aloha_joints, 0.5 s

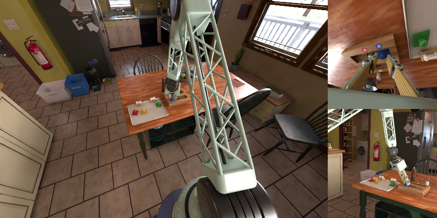R joints 12 51 113 34 -16 -18, 872 -240 76, 44 -26 -86, 51 86 0, 36. Torso joints 157. Camera 55 180 838, 65 -26 -71, -37 -93 0
[0.216, 0.896, 1.966, 0.597, -0.286, -0.308, 0.21, 0.157]

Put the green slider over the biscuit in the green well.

[0.228, 0.872, 1.951, 0.612, -0.246, -0.309, 0.21, 0.157]
